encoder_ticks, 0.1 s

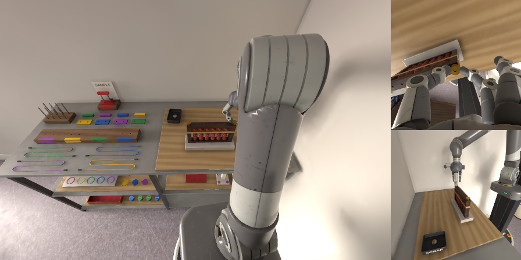R joints -7 16 -28 107 -10 70 76, 530 -143 213, 0 1 -100, -50 -87 -1, 18, tips 0 -24 176, 30 95 177, 0 18 177, -30 94 176. Torso joints 758. Base. Camera 17 145 774, 65 -10 -76, -15 -99 0
1971,2229,1732,3262,1930,2843,2910,18,0,-24,176,30,95,177,0,18,177,-30,94,176,758,0,0,2048

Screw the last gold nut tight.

1926,2234,1681,3264,1941,2842,3189,4,0,-12,172,30,95,176,0,3,171,-30,94,176,758,0,0,2048
